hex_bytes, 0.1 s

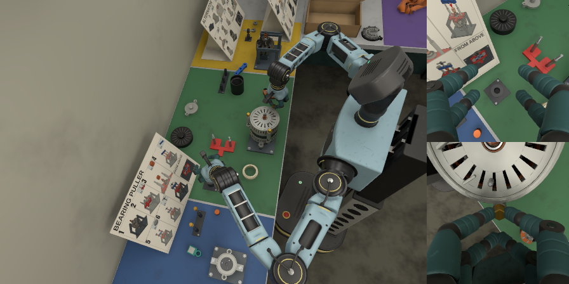R 167 1025 732, 6 100 6, -73 0 68, 7, tips 18 -10 130, 19 14 130, -19 5 130, -19 -5 130. L -145 962 409, -39 74 54, 81 0 58, 47, tips 19 32 131, 19 -32 131, -19 -32 131, -19 32 131. Base. Camera 1198, -11 88 47, 99 12 0

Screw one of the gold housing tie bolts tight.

7FE7FB800805801840FFF80080080080080080080080080080080080080080080080080080093B800800800800800800800800800800800800800800800
